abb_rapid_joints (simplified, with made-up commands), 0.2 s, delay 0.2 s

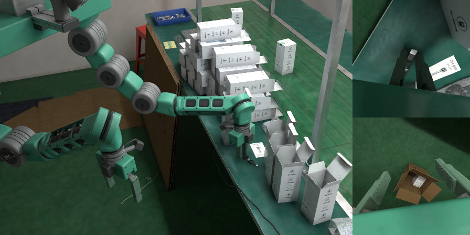R joints -14 -17 88 50 111 161 -144, 458 -110 240, 5 5 -100, 100 -3 5, 104. L joints 23 29 6 61 144 115 111, 548 458 0, 5 -1 -100, 15 99 0, 20. Torso joints 258. Base. Camera 1122 -667 1096, -51 64 -58, 80 60 -5
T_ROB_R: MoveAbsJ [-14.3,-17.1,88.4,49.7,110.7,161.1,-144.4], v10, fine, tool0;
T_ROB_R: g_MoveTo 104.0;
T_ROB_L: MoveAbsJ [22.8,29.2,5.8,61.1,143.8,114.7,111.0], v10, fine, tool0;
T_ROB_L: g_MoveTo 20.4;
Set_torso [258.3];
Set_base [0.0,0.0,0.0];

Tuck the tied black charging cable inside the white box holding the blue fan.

T_ROB_L: MoveAbsJ [22.8,29.3,5.7,61.0,143.9,114.5,111.0], v10, fine, tool0;
T_ROB_L: g_MoveTo 0.1;
